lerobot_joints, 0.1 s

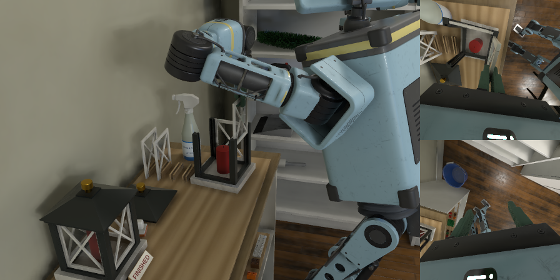R joints 47 117 -22 117 115 -88 44, 301 -503 338, 0 0 -100, -50 -87 0, 77. L joints 138 44 -103 127 111 -84 7, 353 165 299, 0 1 -100, -96 -29 0, 5. Torso joints 468. Base. Camera -410 1116 783, 62 -65 -45, -74 -67 -5
{"right_j1.pos": 47.4, "right_j2.pos": 117.3, "right_j3.pos": -22.0, "right_j4.pos": 117.0, "right_j5.pos": 115.2, "right_j6.pos": -87.5, "right_j7.pos": 44.4, "right_grip.pos": 70, "left_j1.pos": 137.9, "left_j2.pos": 43.8, "left_j3.pos": -103.3, "left_j4.pos": 127.2, "left_j5.pos": 111.2, "left_j6.pos": -83.9, "left_j7.pos": 6.7, "left_grip.pos": 5, "t1.pos": 468.3, "forward.pos": 0.0, "left.pos": 0.0, "turn_left.pos": 0.0}

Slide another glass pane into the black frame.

{"right_j1.pos": 47.5, "right_j2.pos": 117.3, "right_j3.pos": -21.9, "right_j4.pos": 117.0, "right_j5.pos": 115.3, "right_j6.pos": -87.6, "right_j7.pos": 44.4, "right_grip.pos": 70, "left_j1.pos": 134.0, "left_j2.pos": 43.8, "left_j3.pos": -105.5, "left_j4.pos": 128.9, "left_j5.pos": 105.7, "left_j6.pos": -81.0, "left_j7.pos": 8.4, "left_grip.pos": 0, "t1.pos": 468.1, "forward.pos": 0.0, "left.pos": 0.0, "turn_left.pos": 0.0}
